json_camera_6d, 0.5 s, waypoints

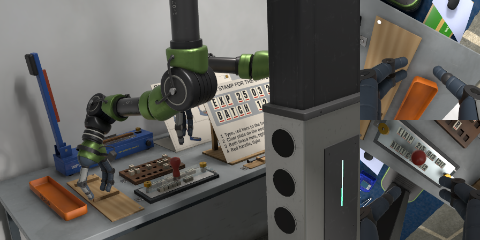R 13 49 1384, 9 96 28, 23 -29 93, 60, tips 0 -39 146, 12 38 147, -12 38 147. L -237 203 1237, 10 96 27, -57 28 -77, 40, tips 0 29 146, 12 -27 146, -12 -28 147. Base. Camera 605, -9 -96 -28
{"right": {"position": [0.013, 0.049, 1.384], "rotation": [-0.968, 0.016, 0.250, 0.235, -0.289, 0.928], "gripper": 0.060, "thumb": [0.000, -0.039, 0.146], "index": [0.012, 0.038, 0.147], "middle": [-0.012, 0.038, 0.147]}, "left": {"position": [-0.237, 0.203, 1.237], "rotation": [0.818, 0.076, -0.570, -0.566, 0.282, -0.775], "gripper": 0.040, "thumb": [0.000, 0.029, 0.146], "index": [0.012, -0.027, 0.146], "middle": [-0.012, -0.028, 0.147]}, "base": [0.000, 0.000, 0.000]}

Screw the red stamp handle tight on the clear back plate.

{"right": {"position": [0.018, 0.047, 1.383], "rotation": [-0.968, 0.022, 0.251, 0.234, -0.290, 0.928], "gripper": 0.060, "thumb": [0.000, -0.039, 0.146], "index": [0.012, 0.038, 0.147], "middle": [-0.012, 0.038, 0.147]}, "left": {"position": [-0.237, 0.203, 1.238], "rotation": [0.818, 0.076, -0.570, -0.566, 0.281, -0.775], "gripper": 0.040, "thumb": [0.000, 0.029, 0.146], "index": [0.012, -0.027, 0.146], "middle": [-0.012, -0.028, 0.146]}, "base": [0.000, 0.000, 0.000]}
